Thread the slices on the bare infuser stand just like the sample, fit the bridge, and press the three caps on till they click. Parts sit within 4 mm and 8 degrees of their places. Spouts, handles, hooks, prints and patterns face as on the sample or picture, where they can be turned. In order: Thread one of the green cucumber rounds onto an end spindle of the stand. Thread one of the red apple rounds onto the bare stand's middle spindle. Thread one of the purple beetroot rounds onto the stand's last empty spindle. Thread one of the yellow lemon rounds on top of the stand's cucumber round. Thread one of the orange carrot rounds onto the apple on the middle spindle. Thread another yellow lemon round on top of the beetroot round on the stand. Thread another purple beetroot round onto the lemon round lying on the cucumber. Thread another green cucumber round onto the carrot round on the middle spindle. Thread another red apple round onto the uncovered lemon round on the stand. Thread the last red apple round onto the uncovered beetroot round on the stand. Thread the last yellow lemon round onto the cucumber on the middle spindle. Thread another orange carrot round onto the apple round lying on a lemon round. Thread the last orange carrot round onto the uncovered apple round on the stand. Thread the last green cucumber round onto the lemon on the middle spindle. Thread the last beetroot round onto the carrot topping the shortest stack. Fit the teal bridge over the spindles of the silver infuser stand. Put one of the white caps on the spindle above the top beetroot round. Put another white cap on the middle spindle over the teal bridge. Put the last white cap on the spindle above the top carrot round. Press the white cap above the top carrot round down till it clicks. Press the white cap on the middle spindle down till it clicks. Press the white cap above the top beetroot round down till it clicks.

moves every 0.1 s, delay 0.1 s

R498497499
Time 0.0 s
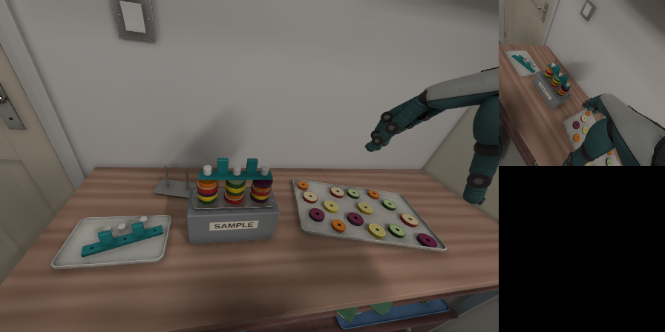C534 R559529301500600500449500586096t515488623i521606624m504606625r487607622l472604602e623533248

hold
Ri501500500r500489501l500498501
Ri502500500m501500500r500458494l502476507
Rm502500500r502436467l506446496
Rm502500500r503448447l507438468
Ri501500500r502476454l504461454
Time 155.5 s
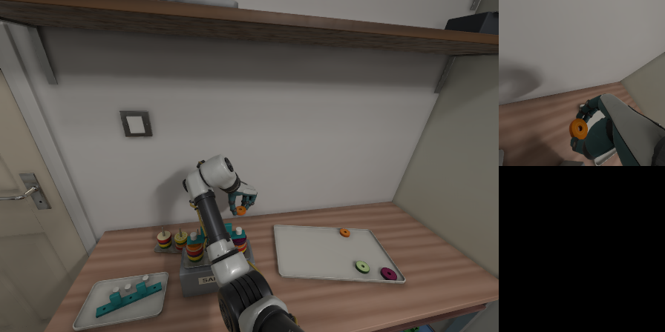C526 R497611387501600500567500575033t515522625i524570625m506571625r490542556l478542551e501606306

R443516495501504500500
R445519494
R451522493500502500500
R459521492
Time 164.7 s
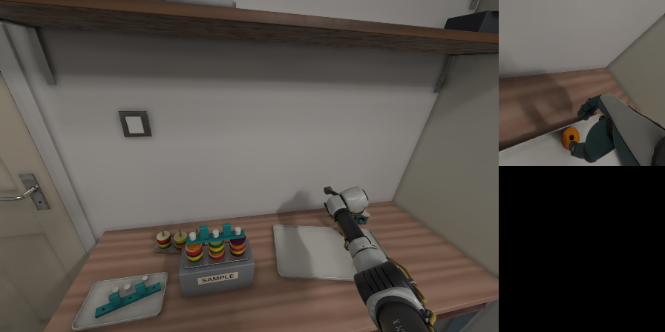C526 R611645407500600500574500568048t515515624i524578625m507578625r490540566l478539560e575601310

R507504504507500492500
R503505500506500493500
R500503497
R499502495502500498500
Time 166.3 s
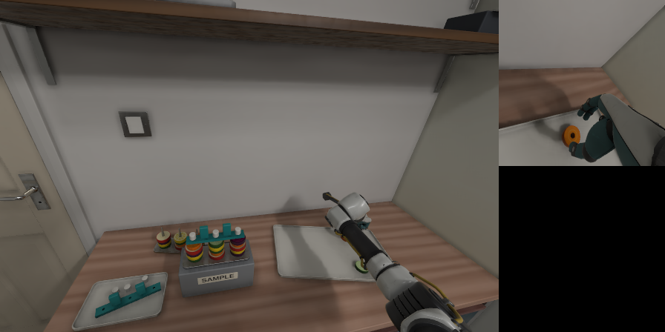C526 R607645399502600502574497568048t514515625i524578625m507578625r490540566l478539560e588603299

R499498498
hold
hold
hold
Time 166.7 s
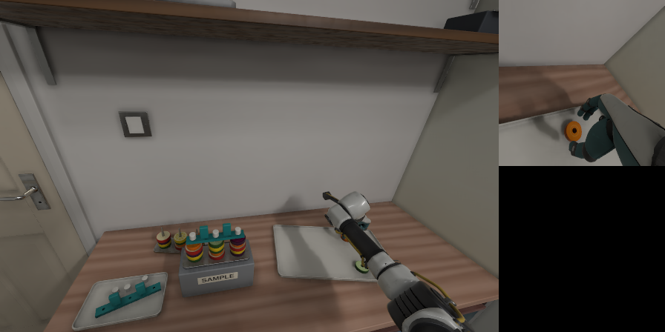C526 R606645398500600500574500568048t515515625i524578625m507578625r490540566l478539560e588603299

hold
R500498499
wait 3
R500502498
R499506497
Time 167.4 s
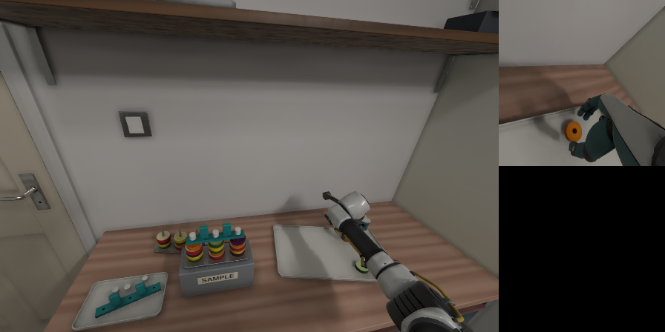C526 R606645398500600500574500568048t515515625i524578625m507578625r490540566l478539560e588603299

R499511497
R499511498
R499508498
hold
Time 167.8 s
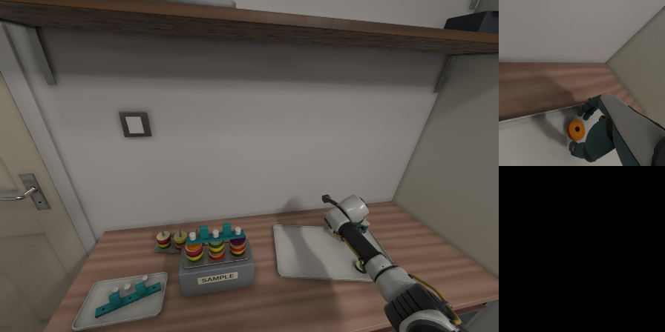C526 R606649398500600500574500568048t515515625i524578625m507578625r490540566l478539560e586604299

hold
hold
R500498499t500505500i500495500m500495501
R500499499
Rt500505500i500495500m500495500
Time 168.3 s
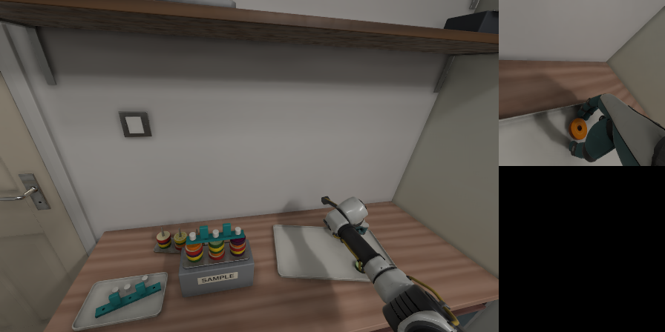C526 R606650398500600500574500568046t515516625i524577626m507577625r490540566l478539560e586605299

Rt500505500i500494500m500494500
Rt500504500i500495500m500494500
R500497498t500500499i500494500m500495500
R500490498t500504499i500499499m500499499
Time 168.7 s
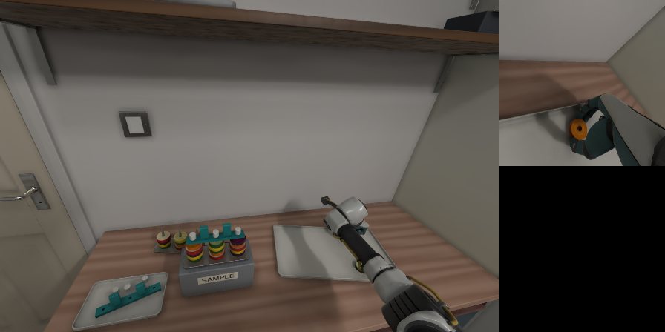C526 R606650398500600500574500568036t515520625i524571626m507571626r490540566l478539560e586605299

R498481498t501510498i499498499m500498498r500500498l501500498
R489470500501498500500t501515497i499497499m499497498r500500497
R477465501500496500500t501513498i499495499m499495499l501500497
R461468502500493500500i499494499m500494499r500500497l501500497
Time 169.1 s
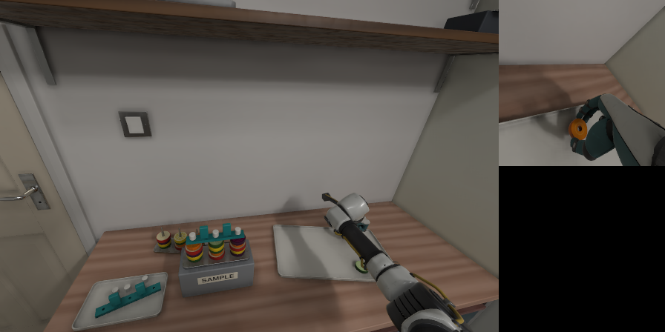C526 R606647398500600500574500568035t515521624i524571625m507571625r490540565l479539559e588603299

R448475502500490500500t501510498r500500497
R440481501500487500500i499493499m500494498l500500498
R439483500500487500500t501511498r500500497l500500498
R438483498500486501500
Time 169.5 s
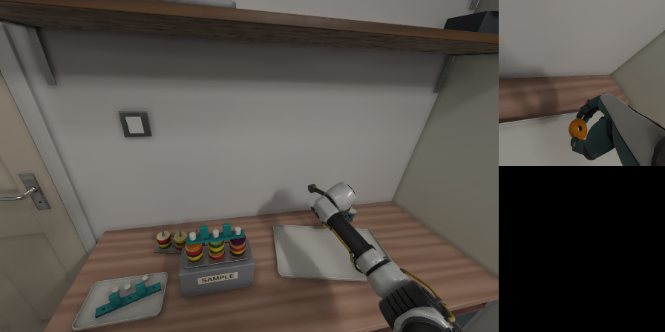C526 R588635399501600500565499576034t515522624i524571625m506571625r490540561l479539555e584605301

R438483497500487501500r500501497l500501498
R438482495500487500500
R439482495500487500500
R439482494500487500500r500501498l500501498
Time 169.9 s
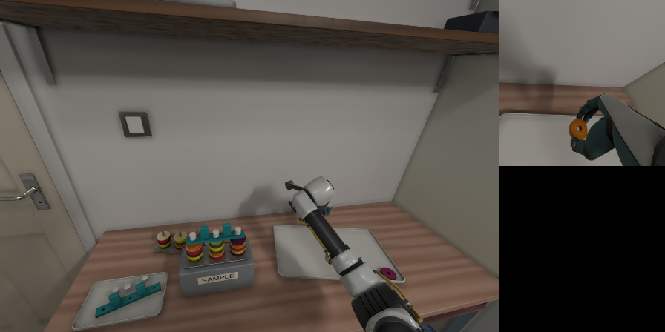C526 R565630398500600500551500586033t515522624i524570626m506570625r490541558l479540553e572612304

R439482494500487500500
R439483494500488500500
R438484494500488501500t500511498r499502499l500501499
R438485494500489501500
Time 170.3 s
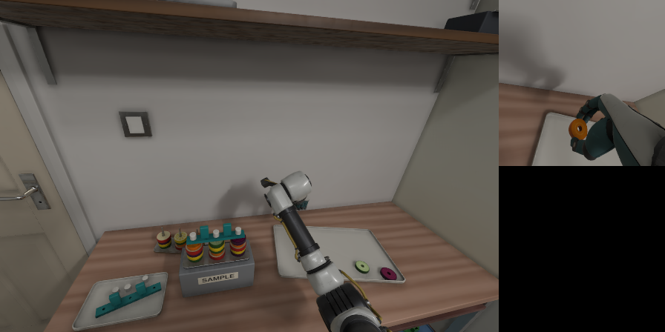C526 R542624396501600501536499593033t515522624i524570626m506570625r490541556l478541551e554616307

R438486494500489500500
R438487494500489500500
R437488494500489500500
R438490494500489500500
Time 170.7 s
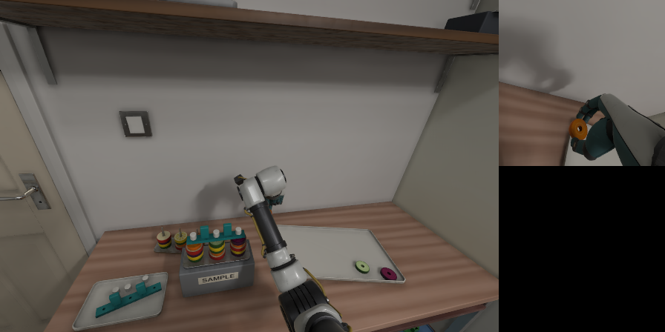C526 R519619395500600500521500598033t514522624i524570626m506570625r490543556l478542550e533617308

R438491494500490500500
R437493494500490500500
R438494494500490501500
R437497494500489501500
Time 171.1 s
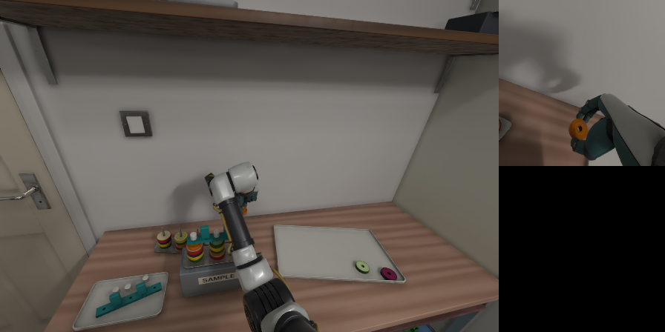C526 R498616393500600500510500600033t514522624i524570626m506570625r490543556l478542550e514613306

R438498493500489500500
R437500493501489500500
R438501493501489500500
R438504492500489501500
